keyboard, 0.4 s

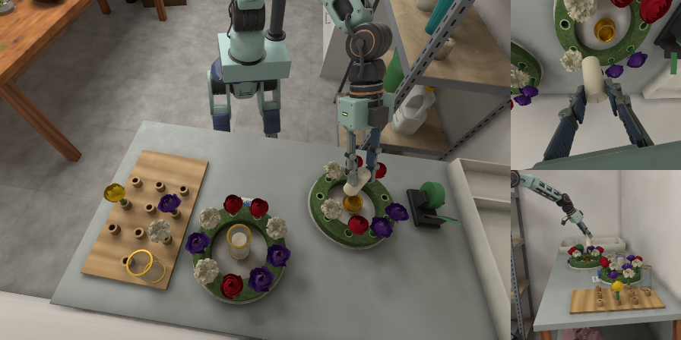R 271 497 303, 16 82 -54, 96 1 29, 35. Base. Camera 716, 4 85 53, 100 -4 0

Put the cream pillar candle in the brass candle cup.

> d38 f39 w7 q2 x1
